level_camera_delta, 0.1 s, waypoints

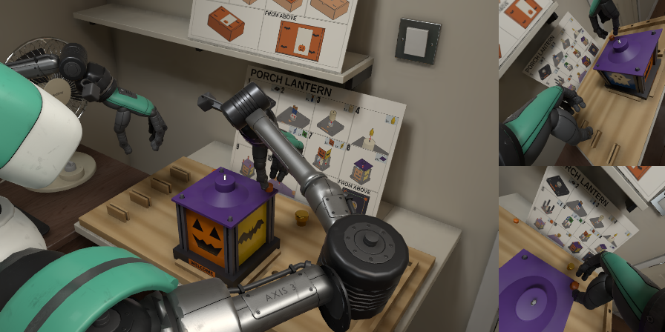R 41 524 822, -1 100 0, 60 1 80, 25, tips 15 25 124, 24 66 125, 6 66 125, -10 40 65, -21 39 56. L -231 510 930, -1 100 0, -94 0 -35, 41, tips 15 -19 124, 21 -75 126, 4 -75 125, -13 -75 122, -27 -77 109. Base. Camera 1556, 0 52 86, 100 0 0

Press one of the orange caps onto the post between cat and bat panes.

R497500498500500499490t500505500i500495500m500495501r500500501l500500503 L500500500500500499500t500500501i500500500m500501500l500500500 B500500500
